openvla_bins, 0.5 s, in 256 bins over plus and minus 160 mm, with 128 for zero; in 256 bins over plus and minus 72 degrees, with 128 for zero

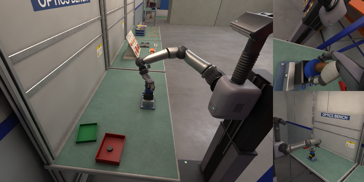R 92 -15 1062, -2 83 56, 62 45 -64, 45, tips 9 10 104, 20 68 105, 5 68 105, -8 36 46. Base. Camera 710, 3 -83 -56

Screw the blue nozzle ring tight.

128 128 128 127 151 144 95 130 129 128 128 128 128 128 127 127 128 128 128 128 128 128
